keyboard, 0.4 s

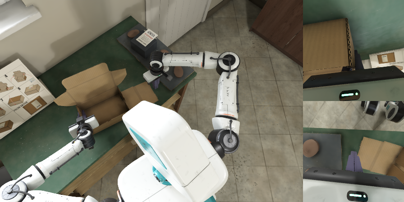R 29 1022 527, 0 100 0, -81 0 -59, 0. L -365 1020 360, -37 64 67, -88 0 -48, 9. Base. Camera 1052, 1 92 39, 100 -1 0

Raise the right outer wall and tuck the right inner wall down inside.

R> a4 f20 s3 z5 L> x1
